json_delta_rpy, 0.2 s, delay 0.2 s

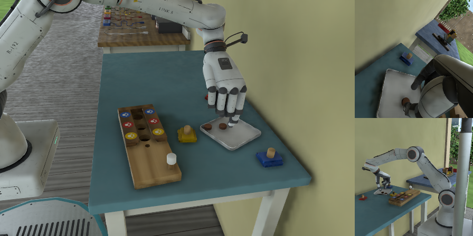R 730 -19 50, 0 -3 -100, 11 -99 3, 21, tips 21 37 176, 22 96 178, 9 62 105, -14 57 94, -30 56 85. Base. Camera 445 -684 489, 16 83 -54, 98 -18 3

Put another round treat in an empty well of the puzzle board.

{}
